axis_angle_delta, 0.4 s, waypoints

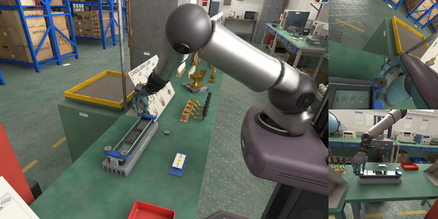R 586 -147 913, 0 0 -100, 91 -41 0, 33, tips 15 23 124, 24 71 125, 6 71 125, -10 40 66, -21 39 59. Base. Camera 258 587 1376, 24 -84 -49, -95 -30 4

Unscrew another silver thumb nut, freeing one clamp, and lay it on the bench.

position: 0.1 0.0 0.0; rotation: -0.09 0.11 0.99 0.6; gripper: 2.1; thumb: 0.0 0.6 0.0; index: 0.0 -0.5 0.0; middle: 0.0 -0.8 0.0; ring: 0.0 0.0 0.0; little: 0.0 0.0 0.0
base: 0.0 0.0 0.0
